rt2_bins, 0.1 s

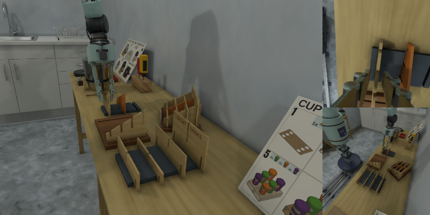R 716 134 77, 0 -33 -94, 100 1 0, 29. Base. Camera 533 -879 440, 39 84 -38, 91 -41 4

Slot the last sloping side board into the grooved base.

0 128 128 128 128 128 128 212 128 128 128
